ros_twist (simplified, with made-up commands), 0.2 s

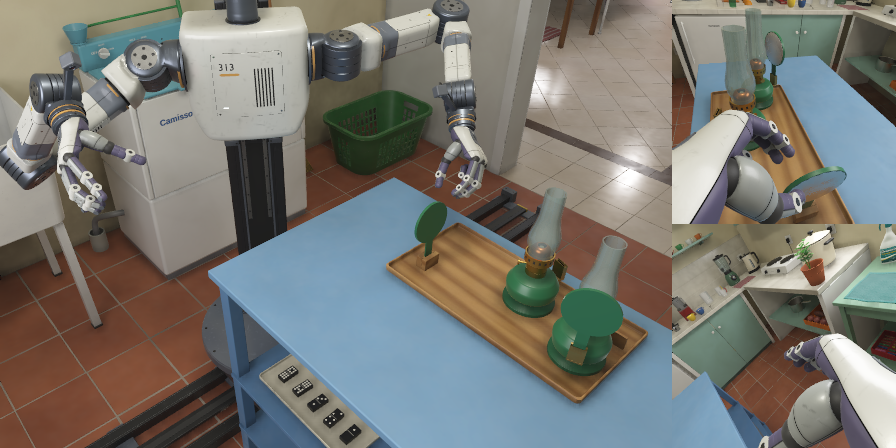R 566 -225 1200, 37 80 -47, 90 -44 -4, 96, tips 15 -12 123, 21 106 124, 4 106 125, -13 107 122, -28 104 102. L 400 414 1015, 36 -54 -77, -85 -53 -3, 36, tips 15 -21 124, 24 -71 125, 6 -72 125, -10 -41 66, -21 -39 59. Base. Camera 1457 0 1729, -80 12 -59, 15 99 0

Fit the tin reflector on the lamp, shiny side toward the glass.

right_twist: {linear: {x: 0.000, y: 0.000, z: 0.000}, angular: {x: 0.00, y: 0.00, z: 0.00}}
right_gripper: {position: 0.096}
right_thumb: {thumb_x: 0.000, thumb_y: 0.000, thumb_z: 0.000}
right_index: {index_x: 0.000, index_y: 0.000, index_z: 0.000}
right_middle: {middle_x: 0.000, middle_y: 0.000, middle_z: 0.000}
right_ring: {ring_x: 0.000, ring_y: 0.000, ring_z: 0.000}
right_little: {little_x: 0.000, little_y: 0.000, little_z: 0.000}
left_twist: {linear: {x: 0.032, y: -0.046, z: -0.062}, angular: {x: 0.00, y: 0.00, z: 0.00}}
left_gripper: {position: 0.028}
left_thumb: {thumb_x: 0.000, thumb_y: -0.012, thumb_z: 0.000}
left_index: {index_x: 0.000, index_y: 0.017, index_z: 0.000}
left_middle: {middle_x: 0.000, middle_y: 0.018, middle_z: 0.000}
left_ring: {ring_x: 0.000, ring_y: 0.000, ring_z: 0.000}
left_little: {little_x: 0.000, little_y: 0.000, little_z: 0.000}
cmd_vel: {linear: {x: 0.000, y: 0.000}, angular: {z: 0.00}}
